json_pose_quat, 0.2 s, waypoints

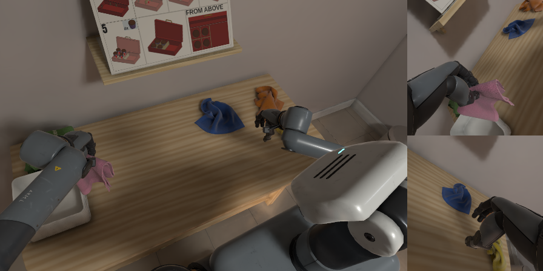R 461 -320 963, -1 1 -100, 96 -27 -1, 49, tips 16 14 123, 27 80 125, 6 80 124, -16 80 121. L 547 279 1044, -3 2 -100, -88 48 3, 4, tips 13 -40 122, 25 -58 124, 6 -62 125, -13 -55 122. Base. Camera 66 227 1757, 48 -34 -81, -46 -88 10
{"right": {"position": [0.461, -0.320, 0.963], "rotation": [0.007, -0.798, -0.603, 0.000], "gripper": 0.049, "thumb": [0.016, 0.014, 0.123], "index": [0.027, 0.080, 0.125], "middle": [0.006, 0.080, 0.124], "ring": [-0.016, 0.080, 0.121]}, "left": {"position": [0.547, 0.279, 1.044], "rotation": [0.008, 0.511, -0.860, -0.016], "gripper": 0.004, "thumb": [0.013, -0.040, 0.122], "index": [0.025, -0.058, 0.124], "middle": [0.006, -0.062, 0.125], "ring": [-0.013, -0.055, 0.122]}, "base": [0.000, 0.000, 0.000]}

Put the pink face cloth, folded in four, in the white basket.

{"right": {"gripper": 0.050, "thumb": [0.017, 0.014, 0.123], "index": [0.026, 0.080, 0.125], "middle": [0.006, 0.079, 0.124], "ring": [-0.015, 0.080, 0.121]}, "left": {"position": [0.551, 0.304, 1.046], "rotation": [0.013, 0.544, -0.839, -0.024], "gripper": 0.000, "thumb": [0.022, -0.071, 0.106], "index": [0.023, -0.039, 0.116], "middle": [0.006, -0.049, 0.120], "ring": [-0.013, -0.054, 0.121]}}
